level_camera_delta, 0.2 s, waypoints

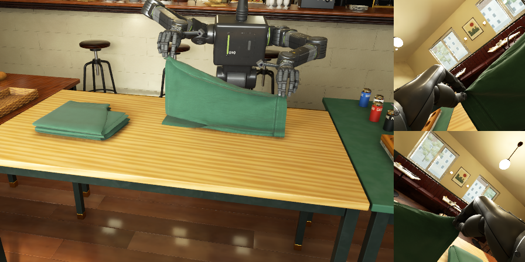R -93 292 1317, -12 72 -69, -13 -70 -70, 0, tips 12 45 123, 21 46 124, 1 53 128, -12 47 121, -28 49 109. L 319 396 1200, -12 72 -68, 13 70 71, 0, tips 17 -37 125, 22 -53 126, 8 -50 127, -12 -47 122, -28 -49 109. Base. Camera 1339, 1 42 91, 100 -2 0

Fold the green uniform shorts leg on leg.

R494485472498500500500t507527486i498486493m504486492r500500500l500500500 L496489482497500501500t501467484i497520491m496510494r500500500l500500500 B500500500
